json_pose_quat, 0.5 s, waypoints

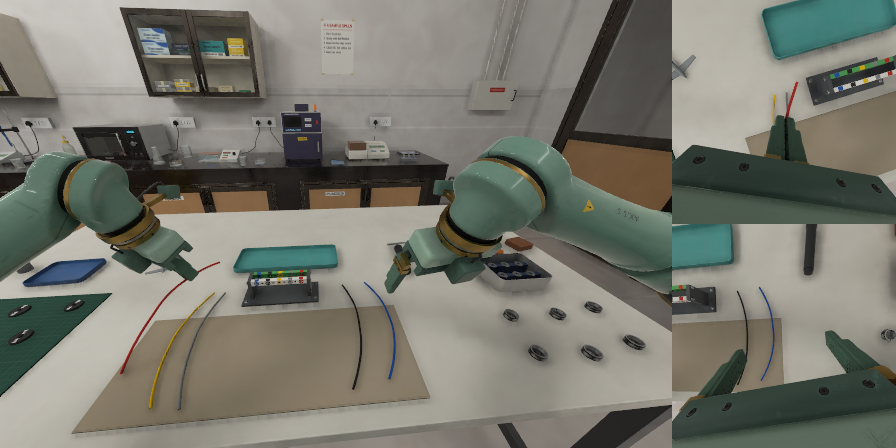R 504 -248 130, 40 0 -92, -2 -100 0, 110. L 662 160 107, 30 -22 -93, -64 -77 -2, 2. Base. Camera 257 -24 390, 86 -24 -46, -27 -96 0
{"right": {"position": [0.504, -0.248, 0.130], "rotation": [0.001, 0.979, -0.008, 0.203], "gripper": 0.110}, "left": {"position": [0.662, 0.160, 0.107], "rotation": [0.055, 0.922, -0.336, 0.181], "gripper": 0.002}, "base": [0.000, 0.000, 0.000]}

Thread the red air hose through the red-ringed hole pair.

{"right": {"position": [0.505, -0.248, 0.129]}, "left": {"position": [0.598, 0.073, 0.127], "rotation": [0.053, 0.938, -0.282, 0.197], "gripper": 0.000}}
